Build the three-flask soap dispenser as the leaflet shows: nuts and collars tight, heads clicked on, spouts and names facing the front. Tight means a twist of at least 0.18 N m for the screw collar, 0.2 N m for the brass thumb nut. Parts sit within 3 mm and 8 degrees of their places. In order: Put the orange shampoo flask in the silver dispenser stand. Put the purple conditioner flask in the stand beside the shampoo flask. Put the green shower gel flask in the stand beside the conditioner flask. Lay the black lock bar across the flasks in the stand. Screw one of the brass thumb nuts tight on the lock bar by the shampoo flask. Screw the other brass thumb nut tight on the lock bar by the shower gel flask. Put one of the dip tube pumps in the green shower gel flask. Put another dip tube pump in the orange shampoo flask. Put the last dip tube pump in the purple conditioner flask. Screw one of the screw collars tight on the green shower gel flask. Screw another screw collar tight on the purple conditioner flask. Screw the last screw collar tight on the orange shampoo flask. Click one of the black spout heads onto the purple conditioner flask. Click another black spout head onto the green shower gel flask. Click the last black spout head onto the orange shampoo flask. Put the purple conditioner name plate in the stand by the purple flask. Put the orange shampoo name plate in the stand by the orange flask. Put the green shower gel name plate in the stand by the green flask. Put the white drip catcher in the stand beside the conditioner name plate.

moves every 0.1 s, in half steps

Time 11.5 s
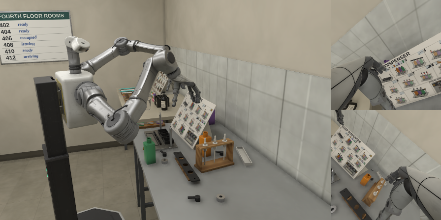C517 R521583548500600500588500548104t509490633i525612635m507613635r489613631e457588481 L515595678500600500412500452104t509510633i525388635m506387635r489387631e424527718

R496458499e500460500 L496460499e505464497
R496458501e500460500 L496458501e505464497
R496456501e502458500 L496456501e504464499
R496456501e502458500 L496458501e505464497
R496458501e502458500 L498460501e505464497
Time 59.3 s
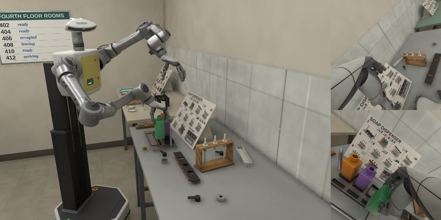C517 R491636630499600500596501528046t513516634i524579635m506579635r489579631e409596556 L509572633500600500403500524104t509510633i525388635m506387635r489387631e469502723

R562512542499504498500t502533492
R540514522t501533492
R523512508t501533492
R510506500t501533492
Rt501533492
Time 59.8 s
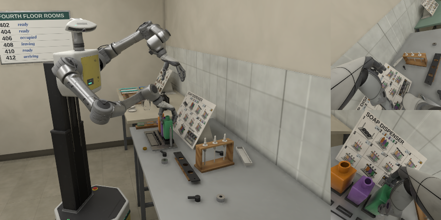C517 R501639636500600499596501526046t513516634i524579635m506579635r489579631e417598564 L509572633500600500403500524104t509510633i525388635m506387635r489387631e469502724

Rt501533492
Rt501533492
Rt501533492m500490497
Rt501533492
R498498500t501533492
R499498498t501533492
Rt501533492
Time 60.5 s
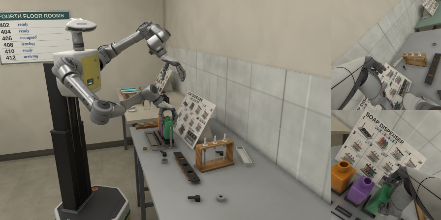C517 R501639636500600499597500526046t513516634i524579635m506579635r489579631e417598564 L509572633500600500403500524104t509510633i525388635m506387635r489387631e469502724

Rt501533492
Rt500533492
Rt500533492
R497504503t500533492
R497514503501500502500t500533492
R498522501t500533492
R498524501t500533492
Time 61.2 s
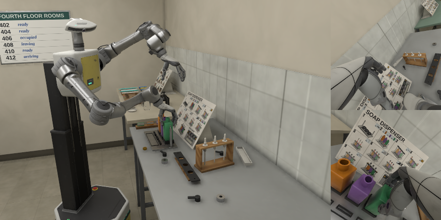C517 R501642635499600500597501526046t513516634i524579635m506579635r489579631e416599564 L509572633500600500403500524104t509510633i525388635m506387635r489387631e469502724

R497524503t500533492
R498522501t500533492
R498514501t500533492
Rt500533492
Rt500533492
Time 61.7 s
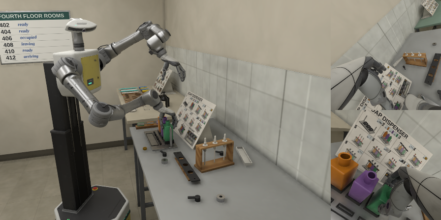C517 R501647636499600500596501526046t513516634i525579635m506579635r489579631e415602565 L509572633500600500403500524104t509510633i525388635m506387635r489387631e469502724

Rt500533492
Rt500533492
Rt499517497i500491498m500495499r500498500
Rt500501500i500499500m500499500r500499500
Rt500499500i500501500m500501500r500501500
hold
Rt500501500i500501500m500501500r500502500
Rt500499500i500501500m500501500
Rt499496500i500505500m500505500r500505500
Rt499494500i500511500m500510500r500509500
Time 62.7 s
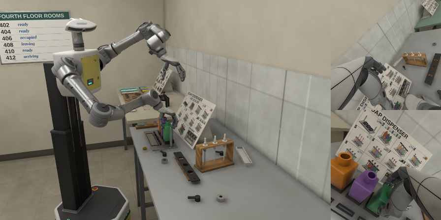C517 R501647636499600500597501526055t512512634i525583636m506583635r489583631e415602565 L509572633500600500403500524104t509510633i525388635m506387635r489387631e469502724

Rt500497500i500508500m500508500
Rt500501500r500505500
hold
hold
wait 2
R498488501
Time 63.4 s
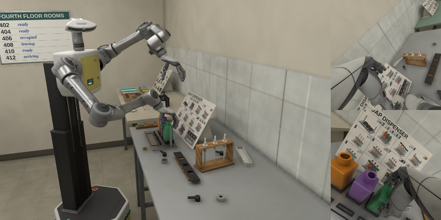C517 R501647636499600500597501526062t512511634i525590636m506590635r489590631e415602565 L509572633500600500403500524104t509510633i525388635m506387635r489387631e469502724

R498468501
R501450494
R505440479
R512444453498502500500
R516456426e493454461
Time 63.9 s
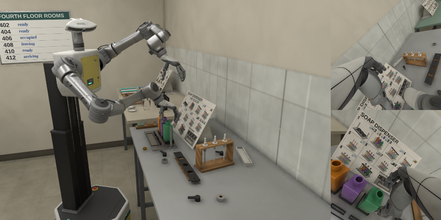C517 R503635630500600499597501526062t512511634i525590636m506590635r489590631e416595561 L509572633500600500403500524104t509510633i525388635m506387635r489387631e469502724

R519488414
R520526420498500500500
R513548439
R508550461
R504538476
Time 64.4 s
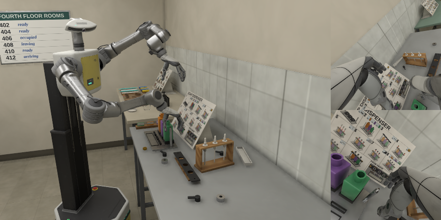C517 R508643611499600499597501525062t512511634i525590636m506590635r489590631e411593554 L509572633500600500403500524104t509510633i525388635m506387635r489387631e469502724

R503524488
R499514494
hold
hold
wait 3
R499498504
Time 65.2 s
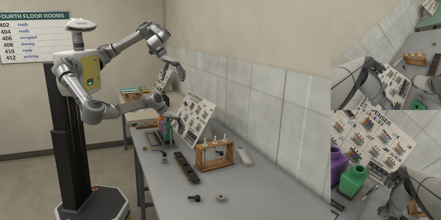C517 R508646610500600498597501525062t512511634i525590636m506590635r489590631e409594554 L509572633500600500403500524104t509510633i525388635m506387635r489387631e469502724

hold
R499496504
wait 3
Rt500498500i500503500m500501500r500499500
Rt499492501i501510501m500507501r499483495
Rt497484500i501516501m500515501r499462477
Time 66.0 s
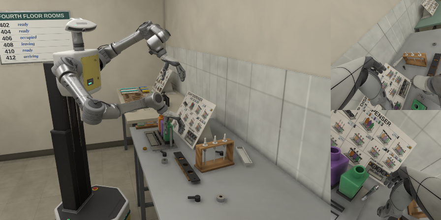C517 R508645610500600498597501525064t512511634i525592636m506590635r489589631e410594555 L509572633500600500403500524104t509510633i525388635m506387635r489387631e469502724

Rt497482499i501515500m500520500r500458456
Rt498486498i500509499m500516499r502471451
Ri500506498r502490467
hold
Rr500500494
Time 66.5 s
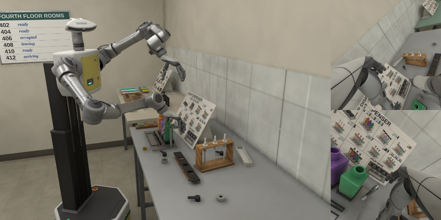C517 R508645610500600498597501525104t509490633i526611635m507613635r489543576e410594555 L509572633500600500403500524104t509510633i525388635m506387635r489387631e469502724

R498500500t501504500i500497500m500498500r500501495
R504506484t501507501i500493501m500494500
R511512464499500498500t502510501i500490501m500491501
R519518441t502510500i500490500m500489500
R525524426498500500500t502511500i500490500m500489500
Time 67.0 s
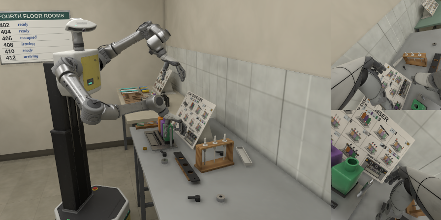C517 R511648602500600498597500525086t510500634i526601636m506604636r489544571e408594553 L509572633500600500403500524104t509510633i525388635m506387635r489387631e469502724

R530528413498500500500t500502500i500499500m500499500
R531530407497502497500t501514500i500493500m500493500r500500498
R531530409497502497500t500502500i500498500m500498500r500500501
R527526414t500505500i500498500r500500501e517488506
R519518424497500497500t499496500i500501500m500499500e517486504
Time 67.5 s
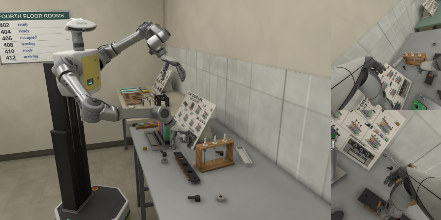C517 R519657578500600496597500525069t512510634i526594636m506596635r489543571e410591553 L509572633500600500403500524104t509510633i525388635m506387635r489387631e469502724

R510510434e514486501
R504502443
R498498450
R496496466
R497496479
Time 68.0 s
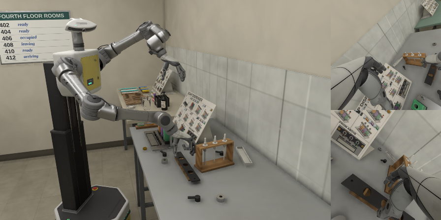C517 R521659563502600495597500525071t512508634i526595636m506595635r489544572e410587551 L509572633500600500403500524104t509510633i525388635m506387635r489387631e469502724

R498498491
hold
hold
hold
R497514503t500502500i500497500m500497500
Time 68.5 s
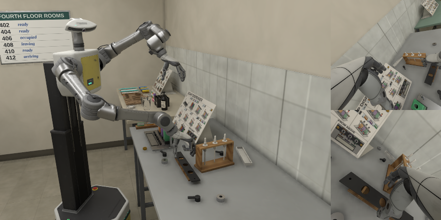C517 R521659561502600495597500525071t512508634i526595636m506595635r489544572e410587551 L509572633500600500403500524104t509510633i525388635m506387635r489387631e469502724

R499532504t501504500i500496500m500495500
R499542504500502502500i500496500
R497540503t501504500i500496500m500495500
R497530505t501504500i500496500m500495500
R497518503i500495500m500495500
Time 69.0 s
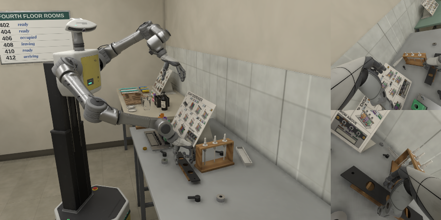C517 R521669562501600495597501524058t512513634i526588636m506587635r489544572e412592555 L509572633500600500403500524104t509510633i525388635m506387635r489387631e469502724

Rt501504500i500495500m500495500
Rt501504500i500495500m500495500
R498496501t501504500i500495500m500495500
Rt501504500i500494500m500495500
Rt501504500i500494500m501495500
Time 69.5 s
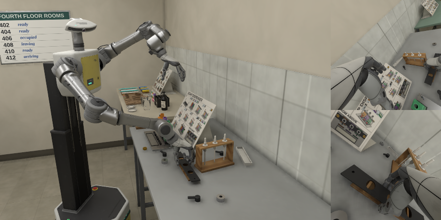C517 R521670561501600495597501524046t513518634i526581636m506580635r489544572e412593556 L509572633500600500403500524104t509510633i525388635m506387635r489387631e469502724

Rt501504500i500494500m501495500
Rt501504500i500494500m500495500
Rt500505499i500497499m500498499
Rt501516497i499493498m499494497r500500497
Rt502527494i498489497m499489496
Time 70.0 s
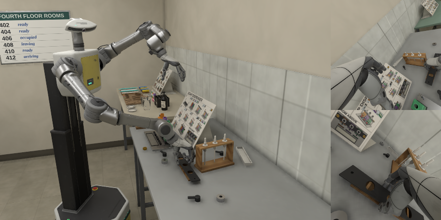C517 R521670561501600495597500524040t514521634i526576635m507577635r489544570e412593556 L509572633500600500403500524104t509510633i525388635m506387635r489387631e469502724

R495486505t503529492i498486496m499487495r500500497
R492468508t503529492i498485496m500486495r500500497
R477460525t502529492r500500497
R455468549t502529492r500500497
R436476567500500502500t502529492r500500497
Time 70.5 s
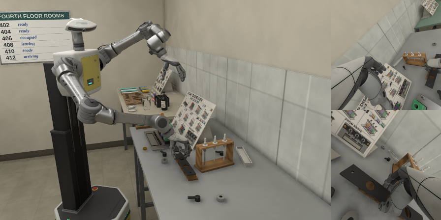C517 R515663568501600494597500524038t514522634i525576635m507577635r489544565e406592551 L509572633500600500403500524104t509510633i525388635m506387635r489387631e469502724

R425480578499500504500t502529492r500501497
R422480584t502529492r500501497
R421482586501500504500t502529492r500501497
R421480586t502529492e471510491
R421480586501498504500t502529492r500501498
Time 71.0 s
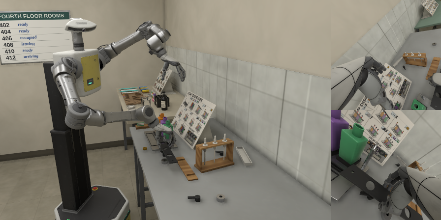C517 R494658589499600494597502524038t514522634i525576635m507577635r489545561e393596545 L509572633500600500403500524104t509510633i525388635m506387635r489387631e469502724

R424482582499498506500t502529492r499502499
R426482581t502529492
R435484572501500504500t502529492
R449488555t502529492
R463492540t502529492
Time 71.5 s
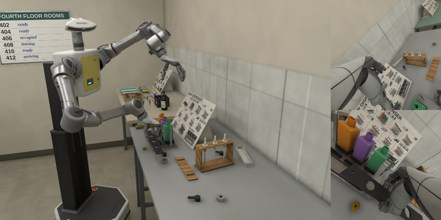C517 R478654606497600494597505524038t514522634i525576635m507577635r488547560e388600545 L509572633500600500403500524104t509510633i525388635m506387635r489387631e469502724

R474494529499500504500t502529492m499486496
R485496517t502529492
Rt502529492
Rt501529492
Rt501529492
R497496503t501529492
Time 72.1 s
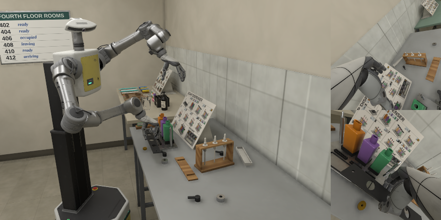C517 R475654609495600493597506524038t514522634i525576635m507577635r488547560e388601546 L509572633500600500403500524104t509510633i525388635m506387635r489387631e469502723

Rt501529492 B502497500
Rt501529492 B509487500
Rt501529492 B519475499
Rt501529492 B526464499
Rt501529492 B531458499
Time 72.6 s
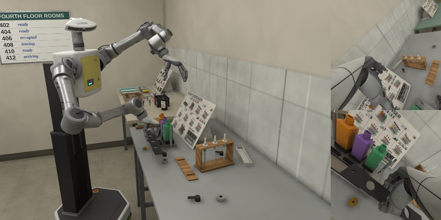C517 R479653599495600493597506524038t514522634i525576635m507577635r488547560e392601535 L513571623500600500403500524104t509510633i525388635m506387635r489387631e474502712

Rt501529492 B531457500
Rt501529492 B528461500
Rt501529492 B521471500
Rt501529492i499485497 B511485500
Rt501529492
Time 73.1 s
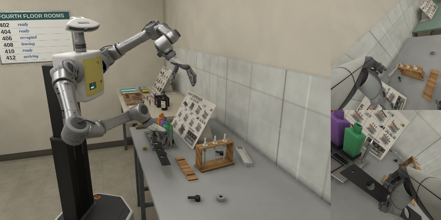C517 R488654577495600494597506524038t514522634i525576635m507577635r488547560e400601515 L522572600500600501403499524104t509510633i525388635m506387635r489387631e481501694

Rt501529492
Rt500529492
R501502494t500529492i498485496
Rt500529492
Rt500529492
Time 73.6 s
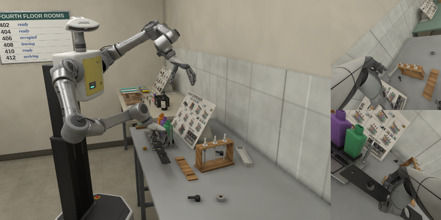C517 R488654578495600493597506524038t514522634i526576636m507577635r488547560e400601515 L521572602500600500403499524104t509510633i525388635m506387635r489387631e481502693

Rt500529492
Rt500529492
Rt500529492
Rt500529492
R502486509t500529492
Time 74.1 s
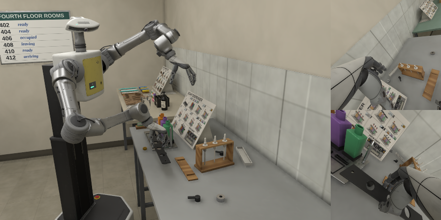C517 R487653579495600493597506524038t514522634i526576636m507577635r488547560e400601515 L521572602500600500403500524104t509510633i525388635m506387635r489387631e481502693

R503464519t500529492
R505440536500500502500t500529492
R508422549t500529492
R513408557t500529492
R514400561498500501500t500529492
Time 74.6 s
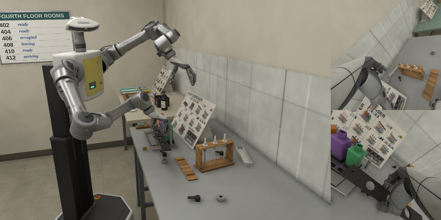C517 R490638588495600493597507524038t514522634i526576636m507577635r488547560e410597518 L521572602500600500403500524104t509510633i525388635m506387635r489387631e481502693

R515408572499500504500t500529492
R517426589499500504500t500529492e594470554
R522452604499500504500t500529492
R523478615499500506500t500529492
R524494621t500529492
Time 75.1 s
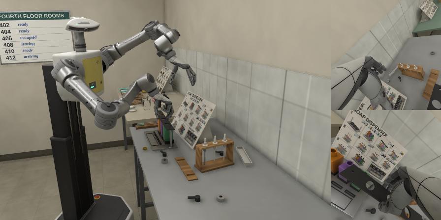C517 R495622612491599493597511523038t514522634i526576636m507577635r488547560e433592534 L521572602500600500403500524104t509510633i525388635m506387635r489387631e481502693

R524498621497500503500t500529492
R522498619t500529492
R522498619500500502500t500529492
R523506617500500502500t500529492e549490603
R523518615499500504500t500529492
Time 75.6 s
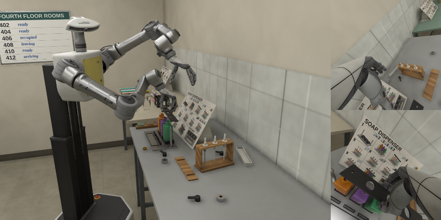C517 R501622640487599491596515523038t514522634i526576636m507577635r488547560e450591563 L521572602500600500403500524104t509510633i525388635m506387635r489387631e481502693

R514526600t500529492
R503532581502500500500t500529492
R485532544t500529492
R466528506t499529492
R461520484t499529492
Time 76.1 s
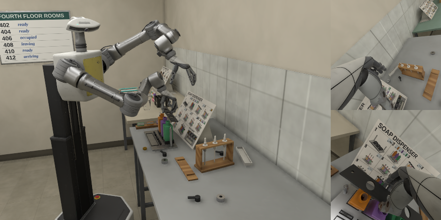C517 R500631661485598490596517523038t514522634i526576636m507577635r488547560e452594577 L521572603500600500403500524104t509510633i525388635m506387635r489387631e481502693

R471514483t499529492
R484506490t499529492
R493502496t499529492
R498500500500500502500t499529492
Rt499529492
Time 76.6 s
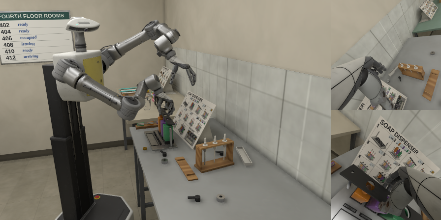C517 R496633658485598491596517523038t514522634i526576636m507577635r488547560e450597575 L521572602500600500403500524104t509510633i525388635m506387635r489387631e481502693

Rt499529492
R496502499496500499500t499529492
R494510499495500497500t499529492
R494512499495500497500t499529492
R492508498497500495500t499529492
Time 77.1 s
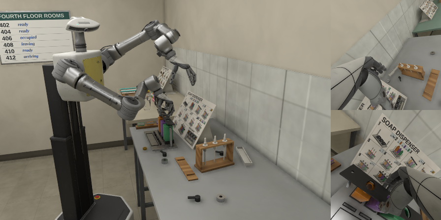C517 R496635658486598489596516522038t514522634i526576636m507577635r488547560e450597575 L521572602500600500403500524104t509510633i525388635m506387635r489387631e481502693

R492504498500500490500t499529492
R492502498504500484500t499529492
R492502498504500483500t499529492
R494502499504500483500t499529492
R496502499503500488500t499529492
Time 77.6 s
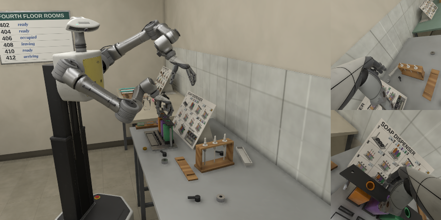C517 R495636658499600491597503522038t514522634i526576636m507577635r488547560e447601572 L521572602500600500403500524104t509510633i525388635m506387635r489387631e481502693

Rt499529492
Rt499529492
Rt499529492
Rt499529492
Rt499529492
Rt499529492
R497498497t499529492e504492493
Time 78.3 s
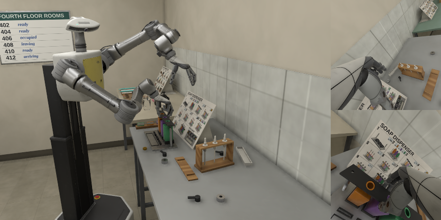C517 R495636658501600491597501523038t514522634i526576636m507577635r488547560e447601572 L521572602500600500403500524104t509510633i525388635m506387635r489387631e481502693

Rt499529492e504492493
R499498498t498529492
Rt498529492
Rt498529492
Rt498529492
R496498501499498496500t498529492
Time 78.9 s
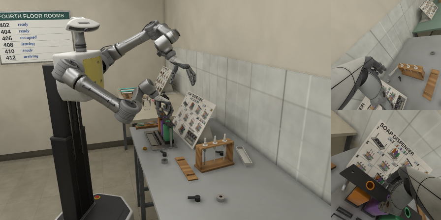C517 R495637657501600491597501523038t514522634i526576636m507577635r488547560e447600571 L521572602500600500403500524104t509510633i525388635m506387635r489387631e481502693

R496500501499498494500t498529492
R498502501501500496500t498529492
R498502500t498529492
R496502501t498529492
R496502501t498529492
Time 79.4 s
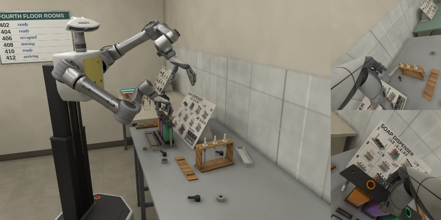C517 R495637658503600492597499523038t514522634i526576636m507577635r488547560e447601571 L521572602500600500403500524104t509510633i525388635m506387635r489387631e481502693

R498504501t498529492
R498506500t498529492
R498508500t498529492
R498508500t498529492
R498506500t498529492
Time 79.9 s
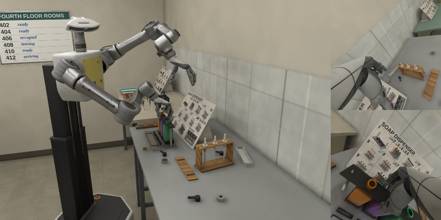C517 R495639658503600492597499523038t514522634i526576636m507577635r488547560e446602571 L521572602500600500403500524104t509510633i525388635m506387635r489387631e481502693

R498504500t498529492
Rt498529492
Rt498529492
Rt498529492
Rt498529492
Rt498520495i499490498m500490497
Rt499506499i500497499m500497499
Rt500499500i500501500m500501500
hold
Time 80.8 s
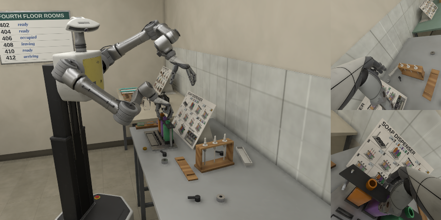C517 R495640657504600492597499523041t514520634i526576636m507577635r488547560e446602571 L521572602500600500403500524104t509510633i525388635m506387635r489387631e481502693

Ri500501500m500501500
Rt500500499i500501500m500501500
Rt500498500i500504500m500504500
Rt499494500i500508500m500509500r500498504
Rm500509500r500499505
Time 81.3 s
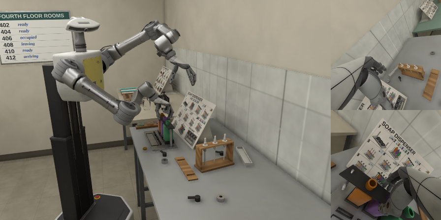C517 R495640657503600492597499523048t513517634i526581636m507582635r488546561e446603571 L521572602500600500403500524104t509510633i525388635m506387635r489387631e481502693

Rt500498500m500505500r501499506
Rt500501500m500501500r501499506
Rm500499500r500499505
Rr500498504
hold
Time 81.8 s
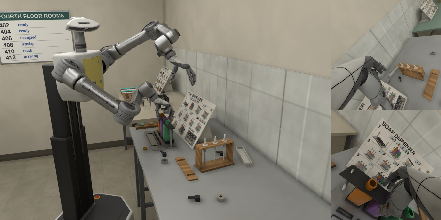C517 R495640657503600492597499523054t513515634i526586636m507586635r489544569e446603571 L521572602500600500403500524104t509510633i525388635m506387635r489387631e481502693

hold
hold
R496476501t500498500i500502500m500502500
R493454496500496498500t499496500i500504500m500504500
R482442481500482500500
R471438460502468500500
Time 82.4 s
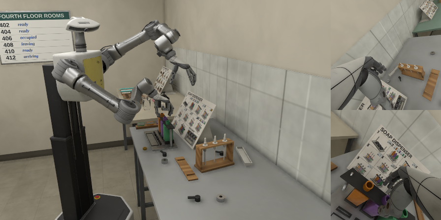C517 R494634657504600492597498526059t512513634i526588636m507589635r489543571e447599568 L521572602500600500403500524104t509510633i525388635m506387635r489387631e481502693

R459438440503452503500e487452394
R450444428503440503500
R445458423503436505500
R445476423502434507500
R446496425502434507500
